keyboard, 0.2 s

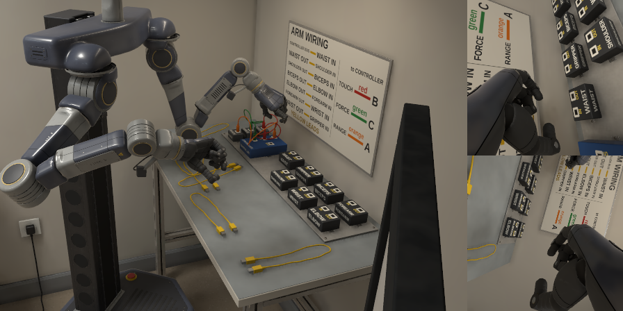R -4 584 1104, 81 53 -25, 30 0 95, 23, tips 16 20 106, 16 74 107, 7 43 74, -10 40 66, -22 39 60. L 180 654 1672, 34 88 33, -70 0 71, 23, tips 16 -20 106, 17 -74 107, 6 -43 75, -10 -40 66, -22 -40 59. Base. Camera 1637, 1 43 90, 100 -3 0

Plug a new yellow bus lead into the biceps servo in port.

L> a9 f2 s21 k4 q6 j4
